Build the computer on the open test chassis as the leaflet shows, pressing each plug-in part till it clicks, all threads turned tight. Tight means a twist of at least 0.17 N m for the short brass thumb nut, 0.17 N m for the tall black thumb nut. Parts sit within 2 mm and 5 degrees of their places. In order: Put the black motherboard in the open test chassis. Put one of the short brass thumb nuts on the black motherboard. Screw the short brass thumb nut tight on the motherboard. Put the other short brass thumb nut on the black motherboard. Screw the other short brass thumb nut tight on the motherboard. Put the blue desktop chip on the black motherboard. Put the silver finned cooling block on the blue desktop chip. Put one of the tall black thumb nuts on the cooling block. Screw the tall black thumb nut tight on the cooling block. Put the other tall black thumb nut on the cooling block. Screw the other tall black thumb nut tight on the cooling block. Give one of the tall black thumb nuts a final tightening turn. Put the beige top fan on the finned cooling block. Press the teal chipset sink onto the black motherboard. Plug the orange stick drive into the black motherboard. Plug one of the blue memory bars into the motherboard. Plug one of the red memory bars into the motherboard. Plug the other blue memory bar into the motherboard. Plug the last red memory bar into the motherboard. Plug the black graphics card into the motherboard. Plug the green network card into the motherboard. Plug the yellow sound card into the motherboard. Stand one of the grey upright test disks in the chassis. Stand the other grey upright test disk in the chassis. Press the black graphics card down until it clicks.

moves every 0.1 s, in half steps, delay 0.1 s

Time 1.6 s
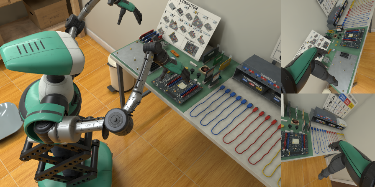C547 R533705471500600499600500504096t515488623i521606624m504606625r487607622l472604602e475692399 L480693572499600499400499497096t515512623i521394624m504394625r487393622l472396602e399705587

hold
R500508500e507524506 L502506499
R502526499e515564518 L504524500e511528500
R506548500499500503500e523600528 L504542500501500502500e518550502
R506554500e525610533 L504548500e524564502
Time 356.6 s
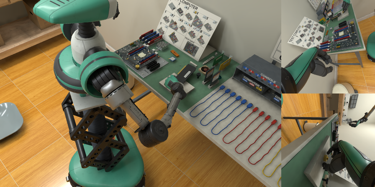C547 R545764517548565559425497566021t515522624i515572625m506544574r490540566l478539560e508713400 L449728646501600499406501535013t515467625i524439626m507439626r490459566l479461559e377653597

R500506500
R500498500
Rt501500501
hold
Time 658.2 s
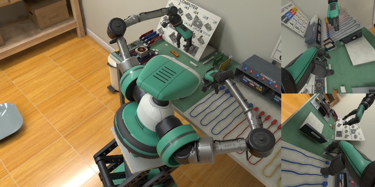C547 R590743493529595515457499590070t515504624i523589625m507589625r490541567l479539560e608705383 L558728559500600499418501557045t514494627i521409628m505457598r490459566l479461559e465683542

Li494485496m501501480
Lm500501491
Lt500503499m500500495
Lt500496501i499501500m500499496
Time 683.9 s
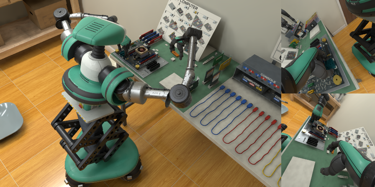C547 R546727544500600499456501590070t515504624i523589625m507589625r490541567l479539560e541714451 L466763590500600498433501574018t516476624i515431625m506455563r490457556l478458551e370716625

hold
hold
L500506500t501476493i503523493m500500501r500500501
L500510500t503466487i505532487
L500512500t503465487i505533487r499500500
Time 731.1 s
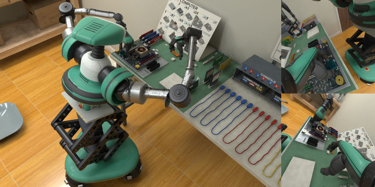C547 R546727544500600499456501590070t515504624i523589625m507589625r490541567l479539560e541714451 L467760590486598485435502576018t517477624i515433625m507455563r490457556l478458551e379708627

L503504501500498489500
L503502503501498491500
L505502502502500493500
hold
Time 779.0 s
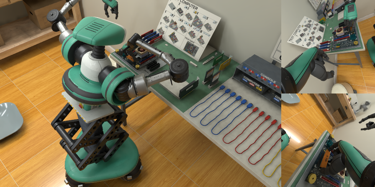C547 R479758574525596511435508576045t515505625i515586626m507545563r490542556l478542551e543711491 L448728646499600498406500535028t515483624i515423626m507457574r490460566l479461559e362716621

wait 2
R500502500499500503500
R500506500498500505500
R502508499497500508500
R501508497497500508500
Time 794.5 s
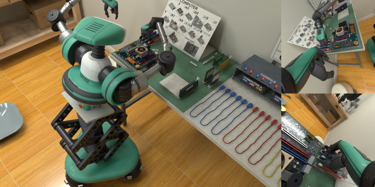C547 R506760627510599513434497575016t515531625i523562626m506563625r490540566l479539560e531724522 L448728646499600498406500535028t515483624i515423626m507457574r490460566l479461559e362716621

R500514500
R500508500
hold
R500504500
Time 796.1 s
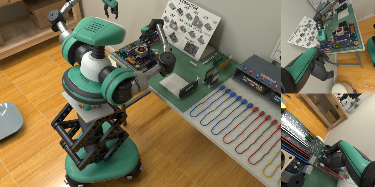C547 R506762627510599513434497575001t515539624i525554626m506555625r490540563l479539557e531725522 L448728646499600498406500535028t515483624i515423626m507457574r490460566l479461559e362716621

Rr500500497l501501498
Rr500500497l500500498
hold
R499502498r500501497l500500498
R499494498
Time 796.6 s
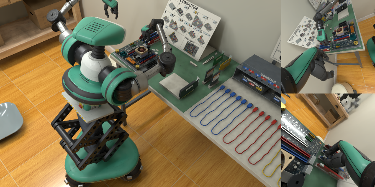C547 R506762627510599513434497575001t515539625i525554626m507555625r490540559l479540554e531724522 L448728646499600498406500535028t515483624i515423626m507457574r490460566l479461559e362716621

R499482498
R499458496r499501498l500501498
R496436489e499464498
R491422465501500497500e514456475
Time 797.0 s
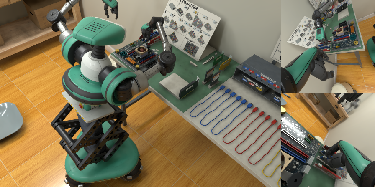C547 R506752625511599513434497575001t515539625i525554626m507555626r490542556l478541551e531721521 L448728646499600498406500535028t515483624i515423626m507457574r490460566l479461559e362716621

R487424437504502494500r500502499l500501499e533458445
R483444408508504493500e547470420
R478464391508504493500e549478403
R476480381508504493500e544486396
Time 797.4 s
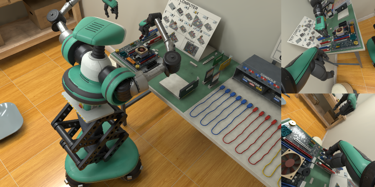C547 R502742606516597518436496577001t515539625i525554626m507555626r490543556l478542551e539714506 L448728646499600498406500535028t515483624i515423626m507457574r490460566l479461559e362716621

R475484381508504493500e535488395
R475488381508504493500e526492398
R476494385506504493500e518494401
R479512399506504493500e512504412
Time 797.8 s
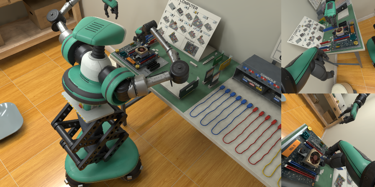C547 R497740583522595524438495578001t515539625i525554626m507555626r490543556l478542551e545712485 L448728646499600498406500535028t515483624i515423626m507457574r490460566l479461559e362716621

R482536417505502496500e507512423
R488552445e504520447
R493560471499500498500
R498550488
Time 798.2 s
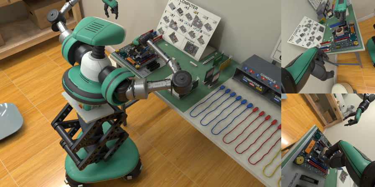C547 R495751573524594525438494579001t515539625i525554626m507555626r490543556l478542551e546716473 L448728646499600498406500535028t515483624i515423626m507457574r490460566l479461559e362716621

R499534496t503517494m499492496
R499516498
hold
R500500500
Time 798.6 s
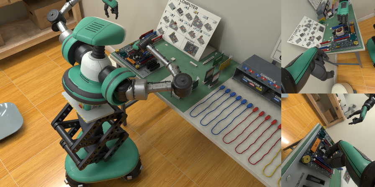C547 R495754573524594525439495579001t515538625i525554626m507555626r490543556l478542551e546718473 L448728646499600498406500535028t515483624i515423626m507457574r490460566l479461559e362716621

hold
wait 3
R500502500501500502500
R498506501
R498508501500500504500
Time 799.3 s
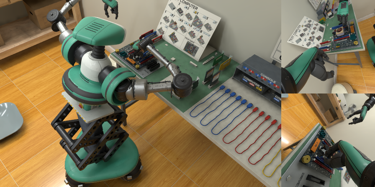C547 R495755573523594525439494579001t515538625i525554626m507555626r490543556l478542551e546718472 L448728646499600498406500535028t515483624i515423626m507457574r490460566l479461559e362716621

R496508501
R498508501t504517493i497490496
R498508501
R499508498
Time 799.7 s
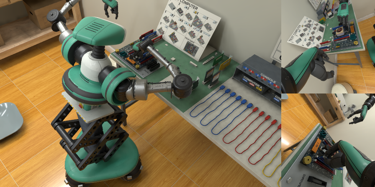C547 R495756573521594525439493579001t516539624i524554626m507555625r490543556l478542551e546719473 L448728646499600498406500535028t515483624i515423626m507457574r490460566l479461559e362716621

R499506496
R496504495
R494502496499500503500
R494500496
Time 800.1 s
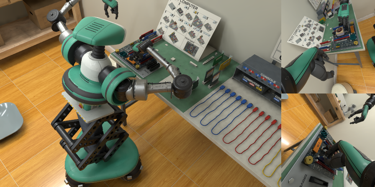C547 R494757573521594525439493579001t516538624i524554626m507555625r490543556l478542551e546720472 L448728646499600498406500535028t515483624i515423626m507457574r490460566l479461559e362716621

hold
hold
hold
hold
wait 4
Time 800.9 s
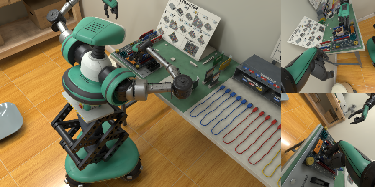C547 R494757572520595524439493579001t516538624i524554626m507555625r490543556l478542551e546720472 L448728646499600498406500535028t515483624i515423626m507457574r490460566l479461559e362716621

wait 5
Rt504517494m499491495
hold
hold
hold
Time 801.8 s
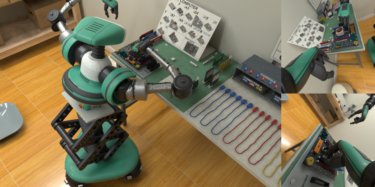C547 R494757572520595524439493579001t516538624i524554626m507555625r490543556l478542551e546720472 L448728646499600498406500535028t515483624i515423626m507457574r490460566l479461559e362716621

R499500498
R499500498501498502500
R499502498500496504500
R500502500498498505500
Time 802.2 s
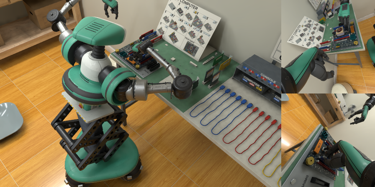C547 R493758572518595525438492578001t516538624i524554626m507554625r490543556l478542551e546720472 L448728646499600498406500535028t515483624i515423626m507457574r490460566l479461559e362716621

R501502502494500507500
R501500502493500509500
R503500501491498510500
R503500503491500510500
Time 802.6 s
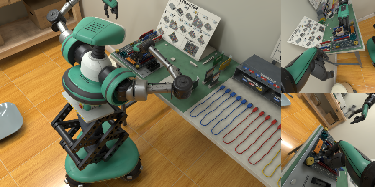C547 R494758572512597519438493578001t516538624i524554626m507554625r490543556l478542551e547721473 L448728646499600498406500535028t515483624i515423626m507457574r490460566l479461559e362716621

R503500503491500510500
R503502503493500509500
R503502503496500506500
R503502501
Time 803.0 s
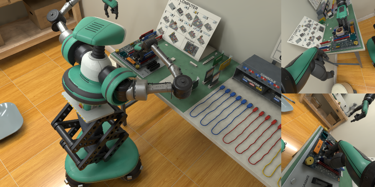C547 R494758573507599515438493578001t516538624i524553626m507554625r490543556l478542551e547722474 L448728646499600498406500535028t515483624i515423626m507457574r490460566l479461559e362716621

R500502500501500497500
R500502500503500497500
hold
hold
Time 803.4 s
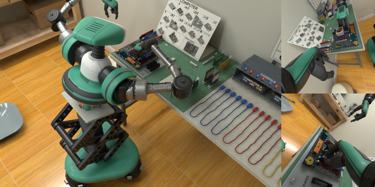C547 R494758573508598516438492578001t516538625i524553626m507554625r490543556l478542551e547722474 L448728646499600498406500535028t515483624i515423626m507457574r490460566l479461559e362716621

Rt503511497i499494498m499495498
R500500500t501503499i500499499m500499499
R500498500t500499500i500501500m500501500e499490498
R500494500t500499500i499501500m500501500
R500490500t500498500i499502500m500502500
R500488500t500498500i500502500m500502500
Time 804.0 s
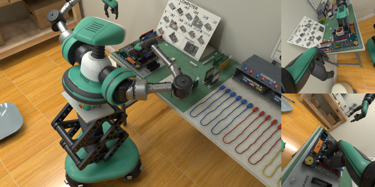C547 R494758573509598516438493578006t515536625i524555626m507556625r490543556l478542551e546721474 L448728646499600498406500535028t515483624i515423626m507457574r490460566l479461559e362716621

R500482500t500496500i500504500m500504500
R501478497t500501500i500502500m500499500r500498502l500499502
R508480493500498506500r500499504l500499503
R515486490500496511500i500499499m500498500r500498507l501498506
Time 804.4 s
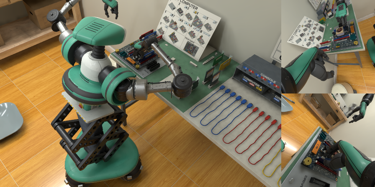C547 R495754573508598516438492578009t515534625i524558626m507558625r490542557l478541552e546720473 L448728646499600498406500535028t515483624i515423626m507457574r490460566l479461559e362716621

R528494500499496515500l500499504
R535498514498494518500r500500504l500500502
R540502526498494518500r500500502l500500502
R539502530498494518500r500500502
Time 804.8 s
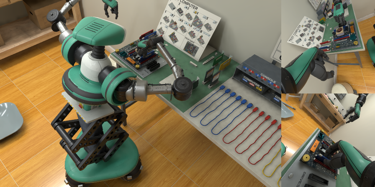C547 R501753575495599515436485576006t515536625i524557625m507557625r490541564l478540557e547724472 L448728646499600498406500535028t515483624i515423626m507457574r490460566l479461559e362716621

R533502526499496515500
R522502519500498511500r500500501l501500501
R512500508r500499501
hold
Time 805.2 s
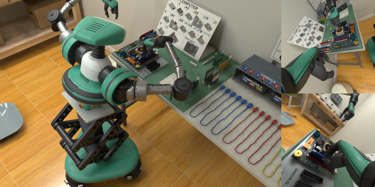C547 R506754579487598515436480575006t515536625i524557625m507557625r490541565l479540558e547727475 L448728646499600498406500535028t515483624i515423626m507457574r490460566l479461559e362716621

Rl500499501
hold
hold
R500502500
R500508500500498500500
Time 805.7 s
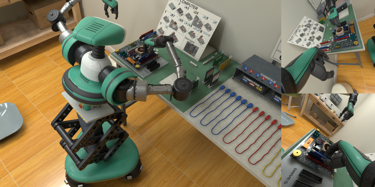C547 R506754579487598515437480575006t515536625i524557625m507557625r490540566l478539559e547727475 L448728646499600498406500535028t515483624i515423626m507457574r490460566l479461559e362716621

R499514498
R499514498
R500514500
R500514500
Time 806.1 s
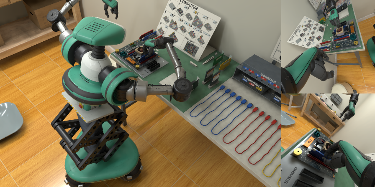C547 R506756579486598515436480574006t515536625i524557625m507556625r490540566l478539559e547729475 L448728646499600498406500535028t515483624i515423626m507457574r490460566l479461559e362716621

R500518500500500500500t500501500i500500501
R502520499i500500501
R502522499m499502502
R502524499
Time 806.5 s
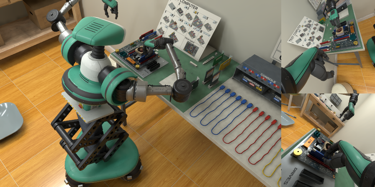C547 R505756579486598517436478574005t516537625i524556625m507556624r490540566l478539559e547729474 L448728646499600498406500535028t515483624i515423626m507457574r490460566l479461559e362716621

hold
R502524499
Ri500501501
Rm500503502
hold
Ri501502500m501503502
hold
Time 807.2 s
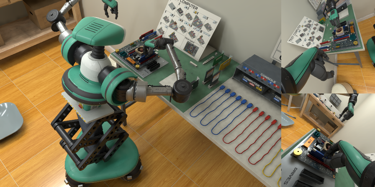C547 R506756579485597517436478574005t516537625i523556626m506556625r490540566l478539559e547729474 L448728646499600498406500535028t515483624i515423626m507457574r490460566l479461559e362716621

R501520502
R500510500
R500500500
R500492500m500503502
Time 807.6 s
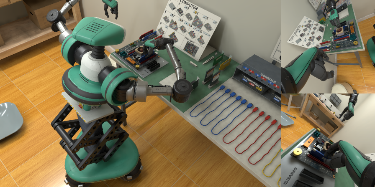C547 R506756579486598516436478574005t516537625i524557625m506556625r490540566l478539559e547729474 L448728646499600498406500535028t515483624i515423626m507457574r490460566l479461559e362716621

R502478506t499495500i500505500m500509502
R504460516501500497500m500507500
R510462539505502496500m500503499
R520480571509504495500
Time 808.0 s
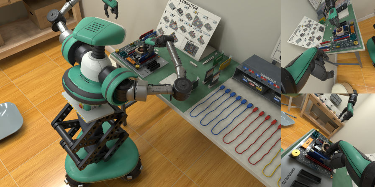C547 R507750582488598517436479574016t515532625i524562626m506564626r490540566l478539559e547727478 L448728646499600498406500535028t515483624i515423626m507457574r490460566l479461559e362716621

R528498596512504491500m500498499e493494573
R533504609514504491500m500499499e488494581
R535502615515504490500e481496586
R533502616515504490500e475500586
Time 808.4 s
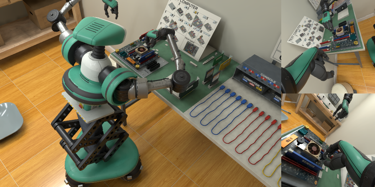C547 R513750601493597524437477574016t515532625i524562626m506562625r490540566l478539559e544726495 L448728646499600498406500535028t515483624i515423626m507457574r490460566l479461559e362716621

R531504610515504488500e470502580
R530506602515506488500e467502577
R526516580512504491500e471508558
R516532549509504495500
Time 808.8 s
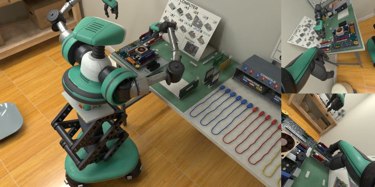C547 R519750624501595533437475573016t515532625i524562626m506562625r490540566l478539559e538726511 L448728646499600498406500535028t515483624i515423626m507457574r490460566l479461559e362715621

R508540522
R503532507
R503520501
R500508500
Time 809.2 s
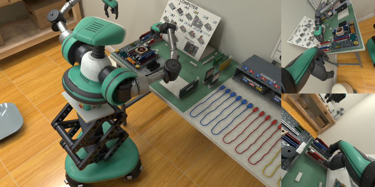C547 R521757628503594535437474573016t515532625i524562626m506562625r490540566l478539559e537730512 L448728646499600498406500535028t515483624i515423626m507457574r490460566l479461559e362716621

R500502500
hold
hold
hold
R497502499502498499500
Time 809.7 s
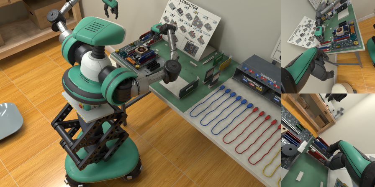C547 R521758628503594535437474573016t515532625i524562626m506562625r490540566l478539559e537730512 L448728646499600498406500535028t515483624i515423626m507457574r490460566l479461559e362716621

R497506499
R497514499
R499518498
R499516498
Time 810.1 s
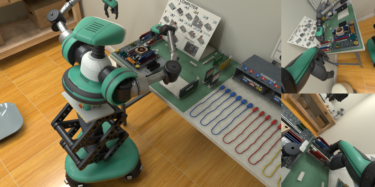C547 R521761628503593536436474573016t515532625i524562626m506562625r490540566l478539559e537732512 L448728646499600498406500535028t515483624i515423626m507457574r490460566l479461559e362716621

R500512500
hold
hold
hold
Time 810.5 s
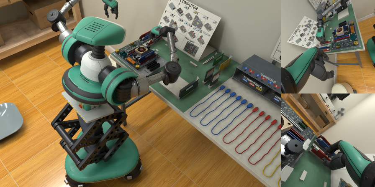C547 R521762628503593536436474573016t515532625i524562626m506562625r490540566l478539559e537733512 L448728646499600498406500535028t515483624i515423626m507457574r490460566l479461559e362716621

Rt500507500i500494500m500495500
hold
Rt500507500i500494500m500495500
Rt500506500i500494500m500495500
Rt500501500i500494500m500495500
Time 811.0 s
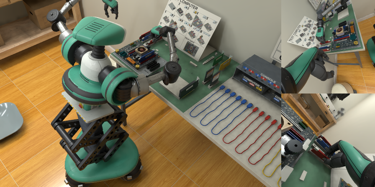C547 R521762628503593536436474573004t515538625i524556626m506557626r490540566l478539559e537733512 L448728646499600498406500535028t515483624i515423626m507457574r490460566l479461559e362716621

Rt501507498i499497499m500498499
Rt502514495i498495497m499497497r500500498l501500498
Rt502520492i498494496m499495496r500500497
Ri498492497l501501497
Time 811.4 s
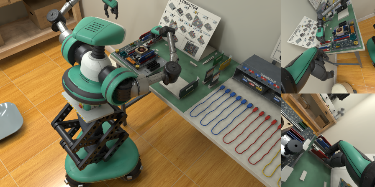C547 R521762628503593536436474573002t515540625i524556626m506557625r490540564l479539558e537733512 L448728646499600498406500535028t515483624i515423626m507457574r490460566l479461559e362716621

Rt502517494i498491497m500493497r500500497
Rt502516494r500500497l501500498
Rl500500498
Rr500500497l500500498
R500494500
R500486500r500501497l500501498
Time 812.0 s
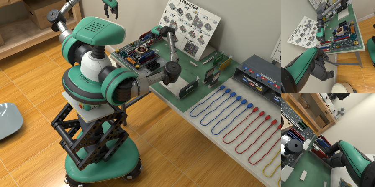C547 R521762628503593536436474573001t515540625i524556626m507557625r490540560l479540554e537733512 L448728646499600498406500535028t515483624i515423626m507457574r490460566l479461559e362716621

R499468498
R498446494502500499500e504474499
R494430479r500501499l500501498e513462482
R488422456501500497500e521460458
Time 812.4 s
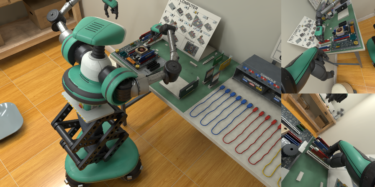C547 R520754628503593537436474572001t514540625i524556626m507557625r490541558l479541552e538728511 L448728646499600498406500535028t515483624i515423626m507457574r490460566l479461559e362716621

R481430426502500495500e530468433
R474450403504500494500r499501499e534478410
R471474389504498494500e532488398
R472482387504498494500e524492395
